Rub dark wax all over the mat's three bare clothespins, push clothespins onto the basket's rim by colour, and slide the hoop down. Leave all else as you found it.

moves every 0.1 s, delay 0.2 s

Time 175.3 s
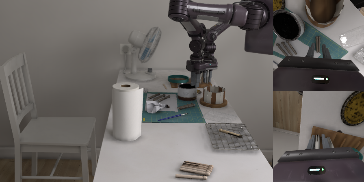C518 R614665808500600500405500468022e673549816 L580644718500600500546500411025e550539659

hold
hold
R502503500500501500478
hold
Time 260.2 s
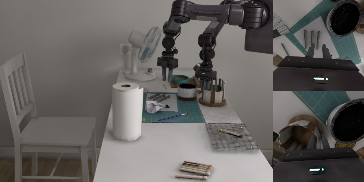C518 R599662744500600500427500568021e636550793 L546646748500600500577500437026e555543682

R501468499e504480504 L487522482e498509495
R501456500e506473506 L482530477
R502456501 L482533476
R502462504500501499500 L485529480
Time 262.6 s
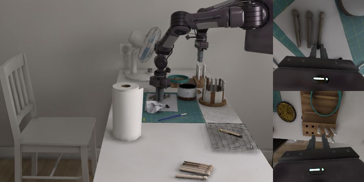C518 R605636826500600500485500599021e672535815 L535669736500600500577500436011e554556678

L501457499
L501456499
L501464498
R501499499 L501475499
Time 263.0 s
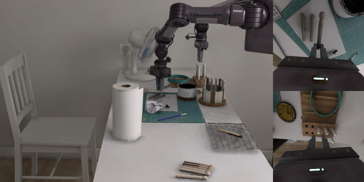C518 R605636826500600500485500599021e672535815 L535653736500600500577501437011e552546674

L500487499
L501495499
hold
hold
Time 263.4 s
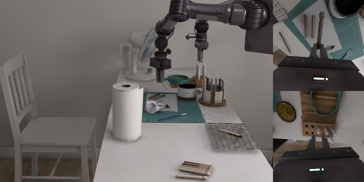C518 R605636826500600500485500599021e672535815 L535644736500600500577500437011e552540671

hold
hold
hold
R501499498
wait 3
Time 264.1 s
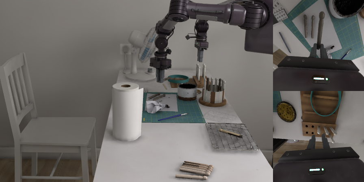C518 R605636826500600500485500599021e672535815 L535644736500600500577500436011e552540671

R500506499500502500500
R500514500500503500500
R500522500500503500500
R500528500
R501536499500501500500e486518497
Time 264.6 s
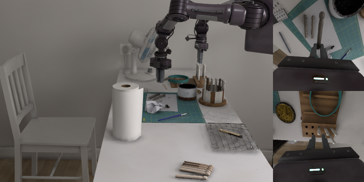C518 R605638826500600500487500599021e671537815 L535644736500600500577500436011e552540671

R501540499e484521495
R501537499e486523495
R501531499e487521495
R501521499e491514495
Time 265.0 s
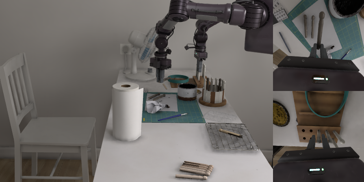C518 R604655826500600500490500599021e667545814 L535644736500600500577500436011e552540671

R501511498
R501504499
R501502499500500500479
hold
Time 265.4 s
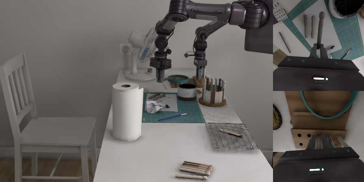C518 R604665826500600500490500599021e664550812 L535644736500600500577500436011e552540671

hold
hold
hold
hold
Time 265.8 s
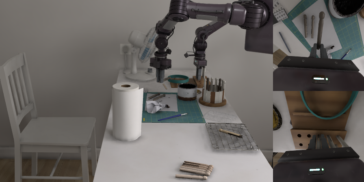C518 R604665827500600500490500599013e664551812 L535644736500600500577500436011e552540671

R502501498
R502493498
R502482498
R501467499
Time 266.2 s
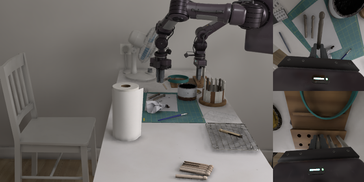C518 R604665827500600500490500599012e664551812 L535644736500600500577500436011e552540671

R501456498
R502450499e508474502
R501450498e505474500
R500459493500497500500
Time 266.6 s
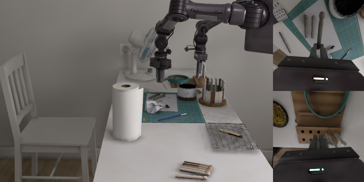C518 R604655826500600500489500599012e668544814 L535644736500600500577500436011e552540671

R499470485500494500500
R498482472500490499500
R497491461500486499500
R496497452500483500500
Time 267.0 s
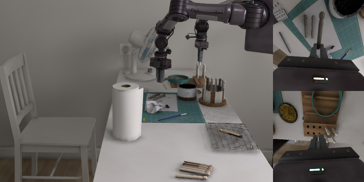C518 R604634823499600500485500599012e673534815 L535644736500600500577500436011e552540671

R495499448500481500500e487495495
R496500446500480500500e480496492
R495499446500480500500e478497491
R495499445499480500500e477498490
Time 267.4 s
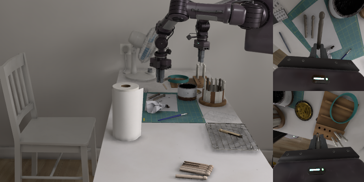C518 R602632804500600500461500592012e669531813 L535644736500600500577500436011e552540671

R495500446499481500500e475497488
R495500446500481500500
R495499446500480500500
R496499446500480500500
